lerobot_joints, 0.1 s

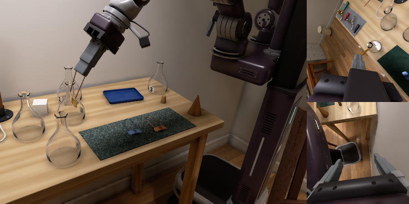R joints 4 -7 17 141 42 39 59, 266 -106 227, 1 42 -91, 99 -12 -5, 94. L joints 82 40 -4 89 1 16 -66, 144 788 264, 9 62 -78, 32 -76 -57, 0. Torso joints 678. Base. Camera -332 1117 477, 55 -70 -45, -75 -65 10
{"right_j1.pos": 3.7, "right_j2.pos": -7.4, "right_j3.pos": 16.7, "right_j4.pos": 140.9, "right_j5.pos": 42.3, "right_j6.pos": 38.8, "right_j7.pos": 58.5, "right_grip.pos": 100, "left_j1.pos": 82.1, "left_j2.pos": 40.0, "left_j3.pos": -3.9, "left_j4.pos": 89.4, "left_j5.pos": 0.8, "left_j6.pos": 15.7, "left_j7.pos": -65.8, "left_grip.pos": 0, "t1.pos": 678.4, "forward.pos": 0.0, "left.pos": 0.0, "turn_left.pos": 0.0}

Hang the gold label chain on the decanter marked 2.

{"right_j1.pos": 3.7, "right_j2.pos": -7.3, "right_j3.pos": 16.7, "right_j4.pos": 140.9, "right_j5.pos": 42.2, "right_j6.pos": 38.8, "right_j7.pos": 58.6, "right_grip.pos": 100, "left_j1.pos": 81.5, "left_j2.pos": 48.5, "left_j3.pos": -5.8, "left_j4.pos": 77.9, "left_j5.pos": 0.4, "left_j6.pos": 19.8, "left_j7.pos": -72.5, "left_grip.pos": 0, "t1.pos": 678.4, "forward.pos": 0.0, "left.pos": 0.0, "turn_left.pos": 0.0}
